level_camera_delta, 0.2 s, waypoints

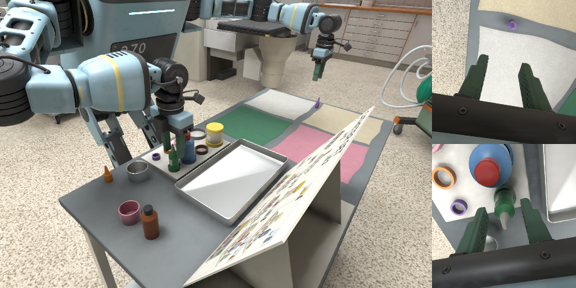R -106 395 580, -1 100 0, 78 0 -63, 42. L 449 337 1084, 0 100 0, -63 0 -78, 40. Base. Camera 472, 1 54 84, 100 -3 0

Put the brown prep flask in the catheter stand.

R499468494500500500500 L500500500
